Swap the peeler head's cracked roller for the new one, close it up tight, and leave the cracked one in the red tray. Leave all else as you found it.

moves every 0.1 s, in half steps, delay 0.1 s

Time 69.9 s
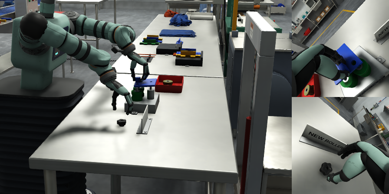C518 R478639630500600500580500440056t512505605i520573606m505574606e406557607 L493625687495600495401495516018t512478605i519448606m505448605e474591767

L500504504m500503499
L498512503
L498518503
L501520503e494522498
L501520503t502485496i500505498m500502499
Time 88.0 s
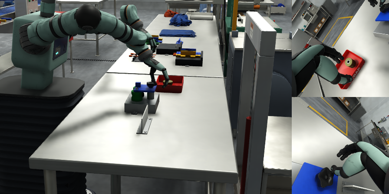C518 R512628679500600500589500454028t514526602i520567605m505567605e446554637 L500610755500600500408500538044t512490604i520433606m505433605e466591833

R481500523500480500500t497482502
R488500526500482500500t502482502
R496500528500482500500t506485501
R505498529500482500500t510491501
R512498526500482500500t512497501
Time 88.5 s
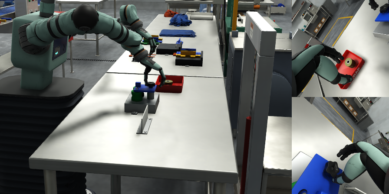C518 R509629683500600500596500470048t502506603i520567605m505567605e445554636 L500609755500600500408500538044t512490604i520433606m505433605e466591833

R516498520500482500500t512502501
R520498510500482500500t510507501
R523498501500482500500t507510501
R521496492501482498500t503512500
R514498485501482498500t498513500
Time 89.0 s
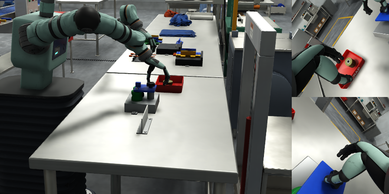C518 R514629688500600500599500487054t519501604i520567605m505567605e446556637 L500609755500600500407500538044t512490604i520433606m505433605e466591833

R506498480500482500500t497514500
R499498476500482500500t494516500
R494498472501482498500t490517500
R488498474501482498500t486517500
R481500474500482500500t481515500
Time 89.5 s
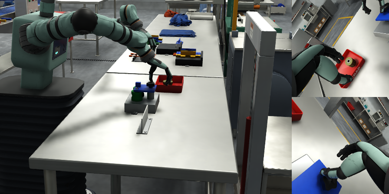C518 R515629686500600500600500503047t533507603i520567605m505567605e444557633 L500609756500600500407500538044t512490604i520433606m505433605e466591833

R479500465499488502500t476512501
R475500461t473508501
R464500482500496500500t468503501
R455500504t464497502
R465502504t464491501
